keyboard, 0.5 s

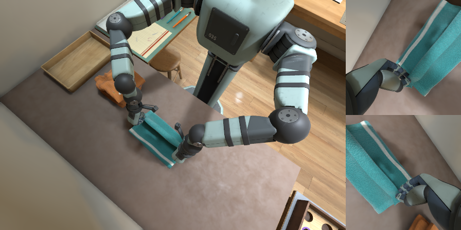R -93 760 281, 33 87 36, -51 49 -71, 1, tips 14 34 103, 17 48 105, 4 48 105, -11 42 102. L 90 758 130, 31 88 37, 61 -48 63, 1, tips 14 -35 102, 18 -50 105, 4 -48 104, -11 -45 103. Base. Camera 1616, 6 93 37, 100 -7 0

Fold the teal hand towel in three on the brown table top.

R> a13 f32 s15 i2 l1 x1 L> a13 f33 s13 i3 l2 x1
